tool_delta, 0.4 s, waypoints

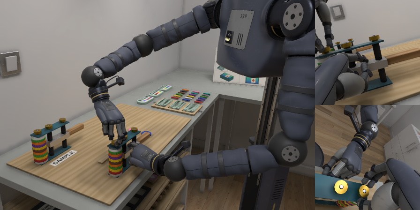R -127 427 805, -1 100 0, 69 1 -73, 28, tips 15 25 125, 24 68 125, 6 69 126, -10 41 65, -22 40 59. L -45 531 850, -24 73 65, 77 54 -33, 0, tips 33 -78 94, 29 -110 121, 6 -40 64, -10 -37 59, -22 -38 54. Camera 1423, 1 35 94, 100 -4 0

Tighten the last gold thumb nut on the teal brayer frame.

R499501501499500403501t500500500i500499500m500500500r500499501l500499501 L495510508495499498500t500500500i493526506m500500500r500500500l501501500
